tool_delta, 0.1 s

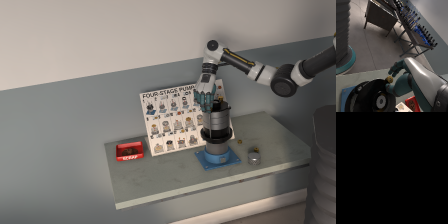R 114 600 1287, 0 100 0, -44 0 -90, 28, tips 15 25 124, 23 68 126, 6 68 125, -10 40 66, -22 39 59. Base. Camera 880, -4 43 90, 100 9 0

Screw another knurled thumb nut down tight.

R500500500500500500498t500503500i500497500m500497500l500500500 B500500500
